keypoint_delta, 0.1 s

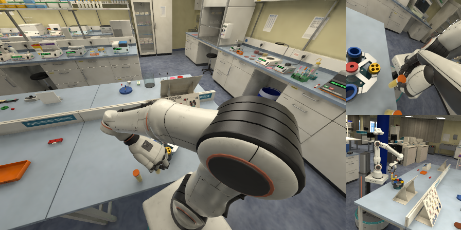R -81 569 263, 0 100 0, 93 0 -37, 25, tips 21 43 175, 33 88 177, 8 90 178, -14 60 80, -31 59 73. Base. Camera 759, 0 68 73, 100 0 0

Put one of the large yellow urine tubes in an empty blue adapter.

R500490501514501494487501505t500520494i498491498m500489496r499501499l501500500 B500500500
